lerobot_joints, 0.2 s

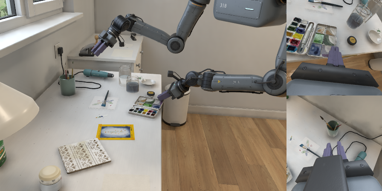R joints 6 15 46 101 -68 -55 22, 503 -532 212, 71 -8 -70, 7 -98 18, 21. L joints 18 12 -84 90 6 -34 -144, 304 -196 39, 38 -67 -64, -80 -59 14, 0. Torso joints 568. Base. Camera 1063 735 592, -52 -75 -42, -83 56 4
{"right_j1.pos": 5.7, "right_j2.pos": 14.9, "right_j3.pos": 45.6, "right_j4.pos": 100.5, "right_j5.pos": -68.1, "right_j6.pos": -54.6, "right_j7.pos": 22.3, "right_grip.pos": 22, "left_j1.pos": 17.8, "left_j2.pos": 12.0, "left_j3.pos": -83.7, "left_j4.pos": 89.6, "left_j5.pos": 5.6, "left_j6.pos": -34.4, "left_j7.pos": -143.5, "left_grip.pos": 1, "t1.pos": 567.9, "forward.pos": 0.0, "left.pos": 0.0, "turn_left.pos": 0.0}

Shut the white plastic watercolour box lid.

{"right_j1.pos": 5.7, "right_j2.pos": 14.9, "right_j3.pos": 45.6, "right_j4.pos": 100.5, "right_j5.pos": -68.1, "right_j6.pos": -54.6, "right_j7.pos": 22.3, "right_grip.pos": 22, "left_j1.pos": 17.6, "left_j2.pos": 14.0, "left_j3.pos": -77.7, "left_j4.pos": 91.2, "left_j5.pos": -5.9, "left_j6.pos": -29.8, "left_j7.pos": -133.5, "left_grip.pos": 0, "t1.pos": 567.9, "forward.pos": 0.3, "left.pos": 0.0, "turn_left.pos": 0.0}
